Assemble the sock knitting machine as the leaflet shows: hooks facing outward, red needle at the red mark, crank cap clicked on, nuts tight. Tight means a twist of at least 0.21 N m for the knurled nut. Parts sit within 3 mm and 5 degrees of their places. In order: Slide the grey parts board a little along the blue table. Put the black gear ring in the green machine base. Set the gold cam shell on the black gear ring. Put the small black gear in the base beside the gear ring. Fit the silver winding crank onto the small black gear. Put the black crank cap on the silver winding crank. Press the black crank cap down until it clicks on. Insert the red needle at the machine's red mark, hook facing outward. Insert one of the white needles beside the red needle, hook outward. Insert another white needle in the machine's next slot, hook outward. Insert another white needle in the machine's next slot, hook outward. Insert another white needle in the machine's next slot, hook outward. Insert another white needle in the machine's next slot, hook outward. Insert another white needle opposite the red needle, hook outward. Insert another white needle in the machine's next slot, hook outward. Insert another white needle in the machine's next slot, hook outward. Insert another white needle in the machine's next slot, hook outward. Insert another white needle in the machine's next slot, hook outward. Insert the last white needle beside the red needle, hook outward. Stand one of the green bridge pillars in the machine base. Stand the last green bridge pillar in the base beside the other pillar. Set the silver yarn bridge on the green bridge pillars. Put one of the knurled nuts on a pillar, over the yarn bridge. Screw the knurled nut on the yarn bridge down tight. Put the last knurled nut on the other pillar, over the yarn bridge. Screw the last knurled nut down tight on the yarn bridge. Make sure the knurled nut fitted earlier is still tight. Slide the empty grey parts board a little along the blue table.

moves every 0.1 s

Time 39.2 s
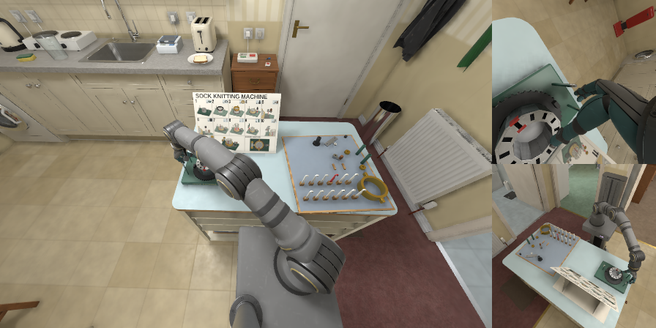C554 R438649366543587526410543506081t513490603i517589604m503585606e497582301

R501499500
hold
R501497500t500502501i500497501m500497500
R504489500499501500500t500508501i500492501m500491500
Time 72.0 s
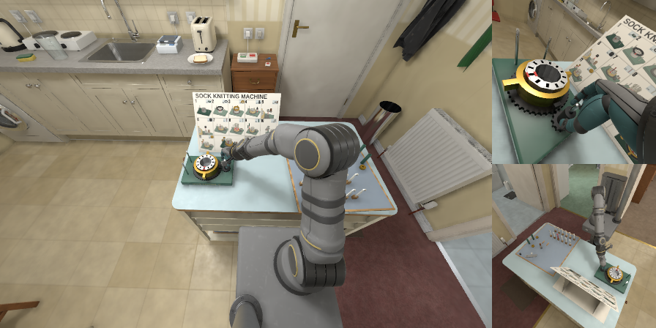C554 R477652363477597490455499589020t512517604i513562605m506536562e536556299

R517478503500504499500
R535485506501508498500
R555494509501513498500
R571500511501516497500
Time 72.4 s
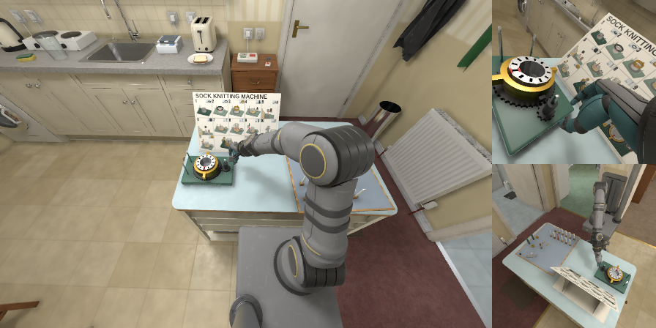C554 R488648366478597493464498593020t512517604i513562605m506536562e536552293

R580504512501518496500
R583506512501519496500
R584507513501519495500
R584507513500519495500
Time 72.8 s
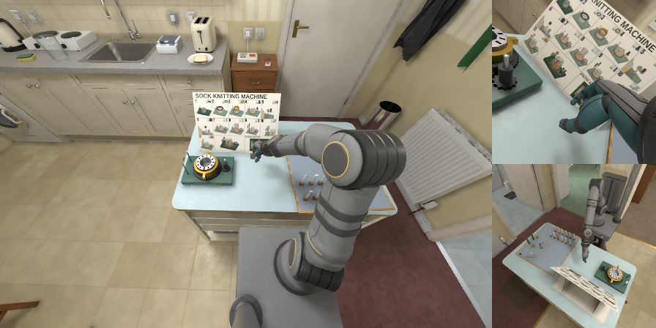C554 R515650370482598498484499599020t512517604i513562605m506536562e545551290

R583507513500519495500
R583507512500519496500e511502502
R584507512500519496500e510503505
R584506513499519496500e507505509
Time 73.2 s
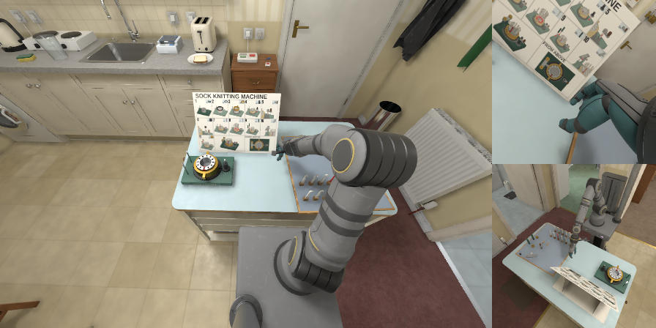C554 R542652374486599502505499600020t512517604i513562605m506536562e549551291

R583506513499519495500e507507512
R583507513499519495500e505510516
R583507513499519495500e504512519
R583506514499519495500e503516523
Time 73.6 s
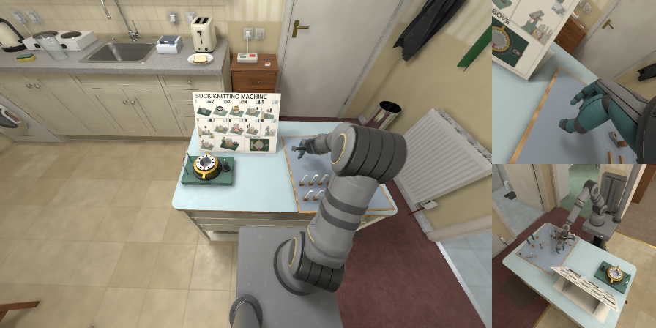C554 R569654378491600503526500597020t512517604i513562605m506536562e551554295

R583506514498519495500
R583506514498520496500
R583506514498520496500
R581506513498519496500
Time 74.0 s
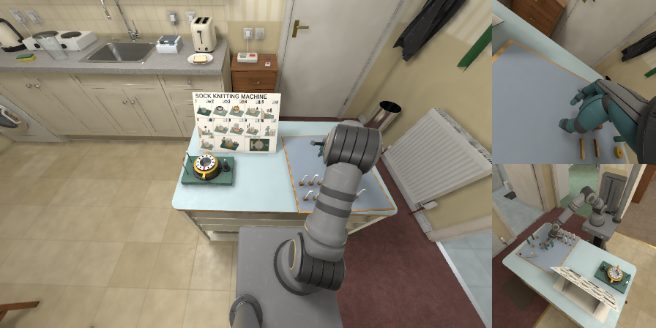C554 R596656383496600501547501589020t512517604i513562605m506536562e552562305

R578507513498518495500
R565510511499515496500
R546515508499511497500
R527516505
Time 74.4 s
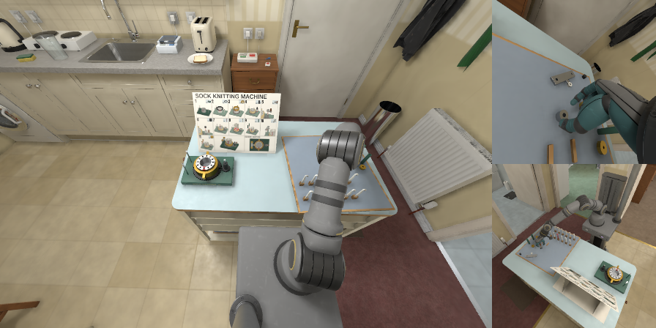C554 R617660386499600500560501580020t512517604i513562605m506536562e555573314

R512511502500503499500
hold
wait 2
R500500500
hold
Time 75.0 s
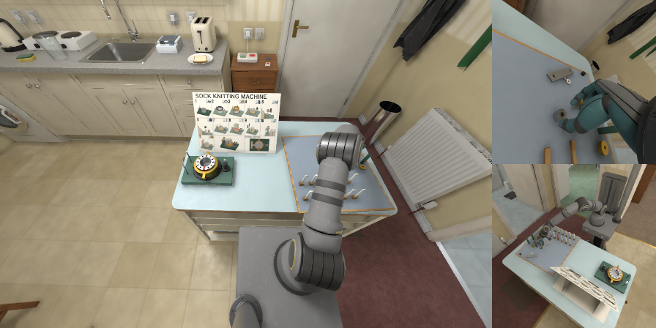C554 R619662386500600500561500579020t512517604i513562605m506536562e557576315

R500500500
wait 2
R499505500500507500500
R498510499500513500500
R497516500500512500500
R498517500
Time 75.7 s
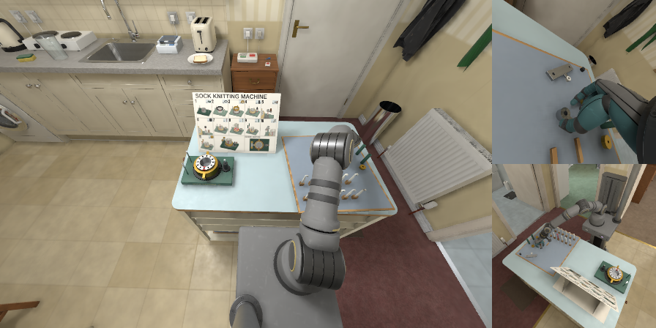C554 R618664386500600500569500573020t512517604i513562605m506536562e553578318

R500513500500503500500
hold
hold
hold
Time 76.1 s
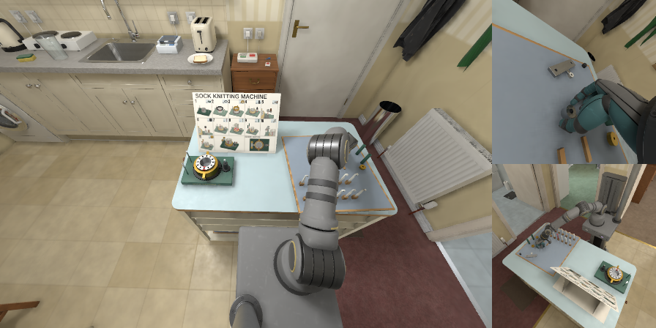C554 R618668386500600500571500571020t512517604i513562605m506536562e553581319

hold
Rt500505500i499495500
Ri500490500
Rt500505500i500495500
Rt500504500i500495500
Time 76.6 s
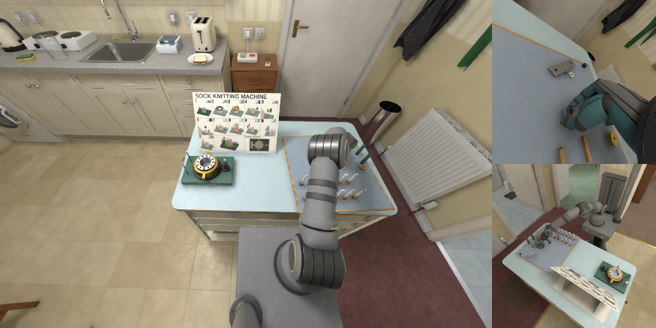C554 R618668386500600500571500571011t513522604i513555606m506536562e553581319

Rt500504500i500497500
Rt500499500i500499500
Rt501506498i501492497
Rt501514496i502486495m500500498
Rt502519494i503482493m500500497
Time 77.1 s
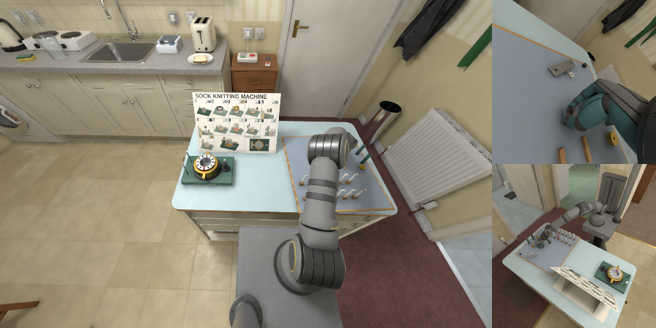C554 R618668386500600500571500571009t513523604i513552605m506536561e553581319

Ri503484494
R499494500t502519494i503483494m500500497
R497485499
R485476498500498500500m500500497
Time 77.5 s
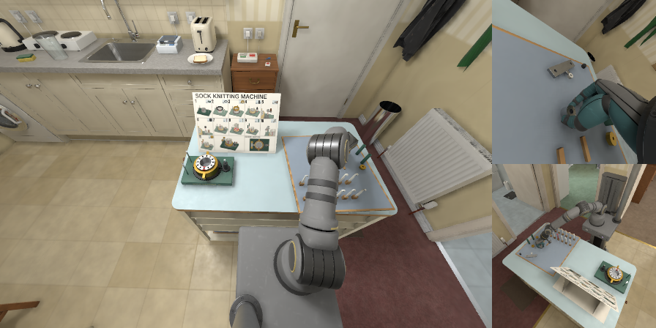C554 R618666386500600500571500571008t513524604i513552605m506536558e552580319

R468472495500495500500
R449473492500492500500
R435478489500490500500m500500498
R426483488500489500500
